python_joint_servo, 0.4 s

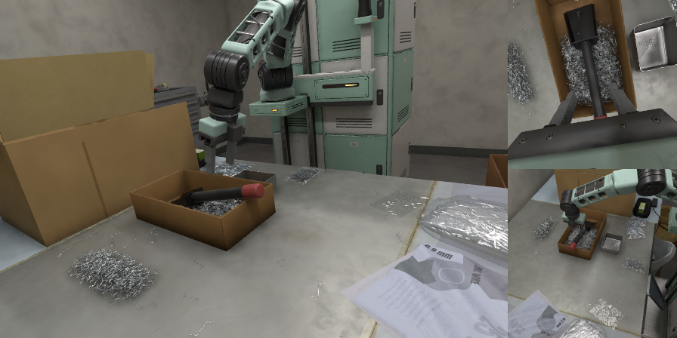R joints -44 56 -37 75 15 63 102, 787 61 166, 0 -29 -96, -100 1 0, 60. Torso joints 658. Camera 1299 573 394, -74 -59 -33, -59 80 -13
arm.servo_j([-0.762, 0.975, -0.647, 1.300, 0.270, 1.094, 1.775])
arm.gripper.move(0.060)
torso.move(0.658)

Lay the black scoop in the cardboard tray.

arm.servo_j([-0.770, 0.919, -0.665, 1.265, 0.245, 1.184, 1.777])
